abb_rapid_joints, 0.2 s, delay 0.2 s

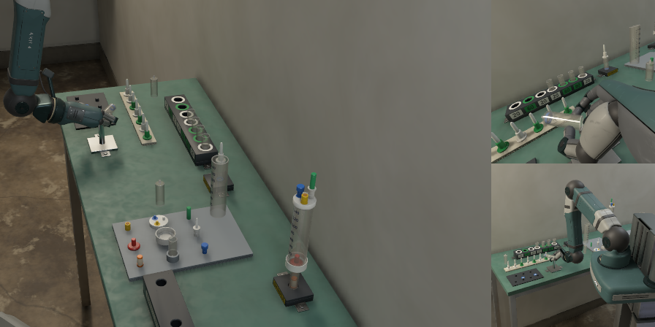R joints 64 60 133 -76 68, 305 -412 74, 77 -30 -56, -36 -93 0, 8, tips 18 31 106, 18 62 107, 6 45 65. Torso joints 771. Base. Camera -1209 -820 980, 83 2 -56, 6 -100 6
MoveAbsJ [63.7,60.1,133.0,-76.5,67.9], vmax, fine, tool0;
g_MoveTo 7.6;
Set_thumb [17.7,30.6,106.3];
Set_index [18.2,61.6,107.4];
Set_middle [6.4,44.8,65.1];
Set_torso [771.5];
Set_base [0.0,0.0,0.0];

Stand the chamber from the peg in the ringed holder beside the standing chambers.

MoveAbsJ [63.0,60.7,131.8,-75.9,68.0], vmax, fine, tool0;
g_MoveTo 3.5;
Set_thumb [17.5,31.9,105.4];
Set_index [18.9,57.6,105.9];
Set_middle [6.4,44.3,65.4];
Set_base [0.2,0.0,0.0];
